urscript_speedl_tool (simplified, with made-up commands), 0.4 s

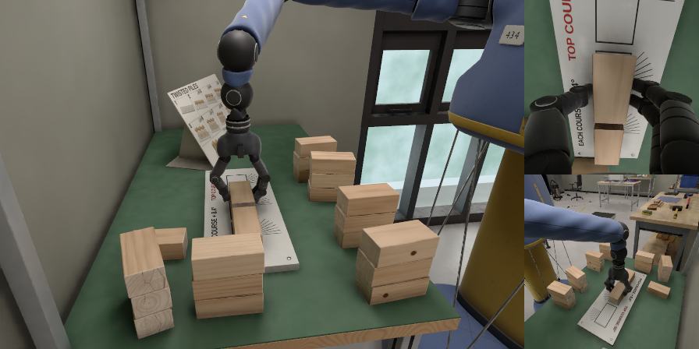R -57 426 780, 1 100 1, 99 -1 15, 55, tips 0 -39 177, 15 38 178, -15 38 178. Base. Camera 486, 0 43 90, 100 0 0

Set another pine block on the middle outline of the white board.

speedl(in_tool([0.000, 0.002, 0.006, 0.00, 0.00, 0.00]), a=5)
rq_move(154)
set_thumb([0.000, -0.044, 0.008])
set_index([0.000, 0.035, 0.005])
set_middle([0.000, 0.035, 0.005])
set_base([0.000, 0.000, 0.000])
